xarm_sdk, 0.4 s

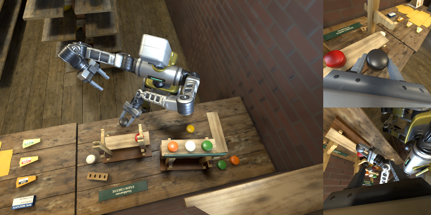R 299 -244 395, 2 60 -80, -100 0 -3, 69. L 411 -118 181, 74 -35 -58, -44 -90 -3, 57. Base. Camera 693 168 1119, -43 -9 -90, -28 96 4
right.set_servo_cartesian([299.4, -244.2, 395.0, -177.7, 37.1, -88.4])
right.set_gripper_position(533)
left.set_servo_cartesian([411.1, -118.1, 180.6, -177.0, -54.6, -28.9])
left.set_gripper_position(439)
base.move(0.0, 0.0, 0.0)

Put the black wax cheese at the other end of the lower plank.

right.set_servo_cartesian([299.2, -244.2, 395.2, -177.7, 37.1, -88.3])
left.set_servo_cartesian([511.1, -159.6, 149.3, -176.9, -55.1, -29.0])
left.set_gripper_position(395)
